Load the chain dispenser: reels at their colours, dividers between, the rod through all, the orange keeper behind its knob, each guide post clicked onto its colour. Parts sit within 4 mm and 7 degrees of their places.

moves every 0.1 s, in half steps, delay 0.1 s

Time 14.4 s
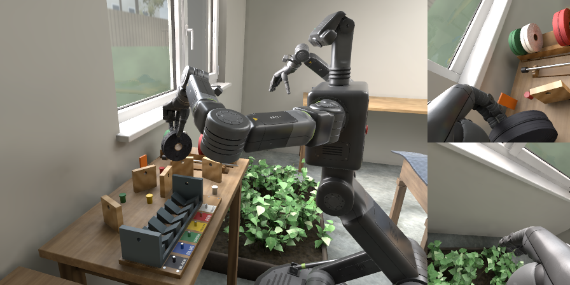C519 R593558629500600500439500579096t515488623i521606624m504606625r487607622l472604602e674553609 L471574485483598496543504410026t515473624i524433625m506433625r490457556l478458551e512549394

L486498374500532500500
L486498376500534500500
L486498376500534500500
L486498376498534500500
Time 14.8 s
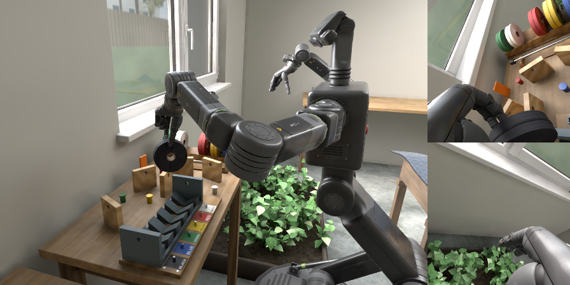C519 R593558629500600500439500579096t515488623i521606624m504606625r487607622l472604602e674553609 L469574464482598499525504403026t515473624i524433625m506433625r490457556l478458551e522550382

L484498377498532500500
L484498377498532500500
L484498379500532500500
L484498379500534500500
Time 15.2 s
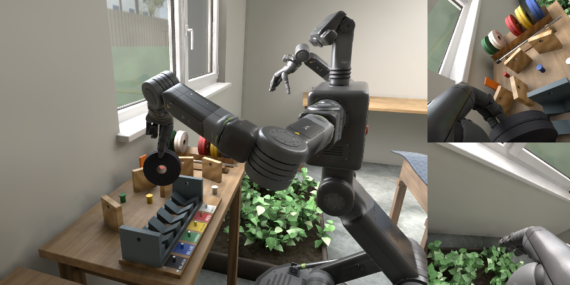C519 R593558629500600500439500579096t515488623i521606624m504606625r487607622l472604602e674553609 L465574437482598504501504400026t515473624i524433625m506433625r490457556l478458551e533551373

L484500377498534500500
L486504378498532500500
L487512382498530498500
L487538400498528498500t502488497i499507498
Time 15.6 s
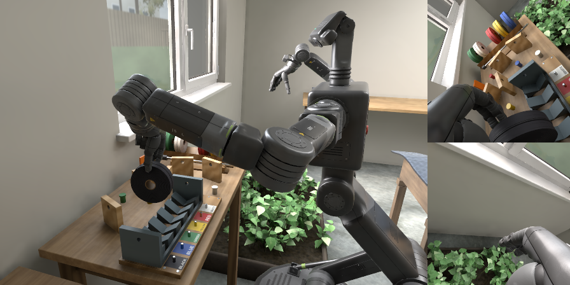C519 R593558629500600500439500579096t515488623i521606624m504606625r487607622l472604602e674553609 L463575413483598508480504402026t515473624i524433625m506432625r490457556l478458551e533551373

L488564420498522500500
L492572454498514500500
L497560478
L500534496
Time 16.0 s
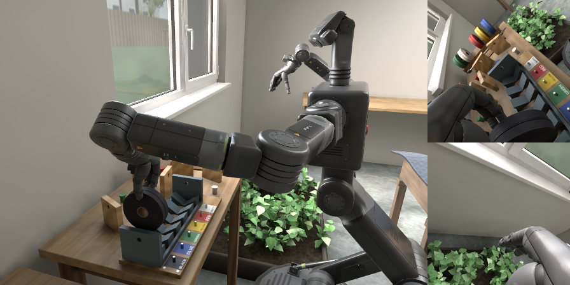C519 R593558628500600500439500579096t515488623i521606624m504606625r487607622l472604602e674553609 L462586402484598510470504405026t515473624i524433625m506433625r490457556l478458551e532552373

hold
hold
L498498502498500500500
L498498502
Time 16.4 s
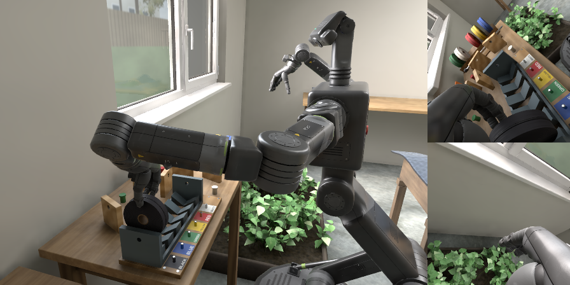C519 R593558629500600500439500579096t515488623i521606624m504606625r487607622l472604602e674553610 L462589402484598509470504405026t515473624i524433625m506433625r490457556l478458551e533552373

hold
L498506500
L498522498
L498538496
